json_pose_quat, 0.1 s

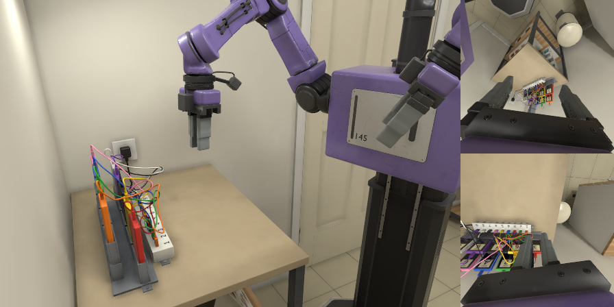R 503 -256 1082, 9 3 -100, 4 100 3, 19. L 348 99 1157, 17 -48 -86, 94 34 0, 94. Base. Camera 926 333 1343, -61 -70 -37, -74 67 -3
{"right": {"position": [0.503, -0.256, 1.082], "rotation": [0.046, 0.023, 0.999, 0.016], "gripper": 0.019}, "left": {"position": [0.348, 0.099, 1.157], "rotation": [0.215, 0.554, 0.790, -0.151], "gripper": 0.094}, "base": [0.000, 0.000, 0.000]}

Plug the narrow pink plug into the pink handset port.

{"right": {"position": [0.481, -0.229, 1.082], "rotation": [0.002, 0.000, 1.000, 0.000]}, "left": {"position": [0.348, 0.098, 1.157]}}
